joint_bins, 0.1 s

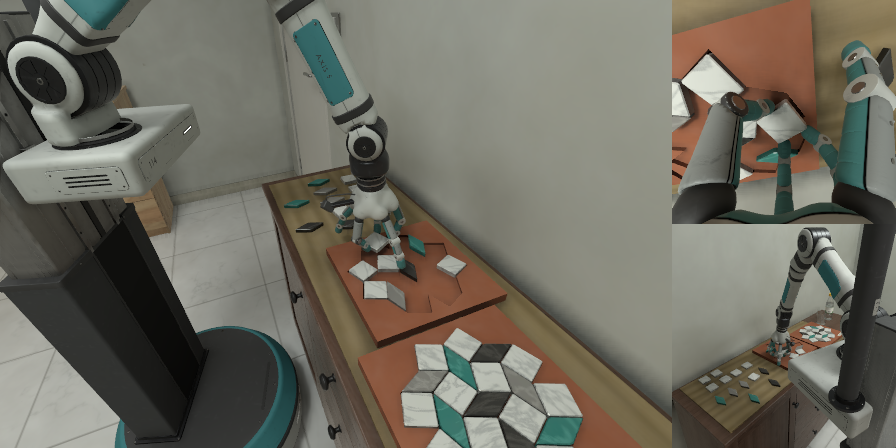R joints 3 47 107 13 21 -56, 579 -8 858, 9 7 -99, 75 65 11, 47, tips 0 -32 147, 94 -31 143, 19 25 147, -18 26 147, -94 -30 143. Torso joints 779. Base. Camera 486 -600 1315, 0 82 -57, 100 -4 -6

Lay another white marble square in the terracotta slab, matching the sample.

128 129 128 128 128 129 52 128 127 128 128 128 128 128 128 128 127 128 128 128 128 128 128 128 128 128
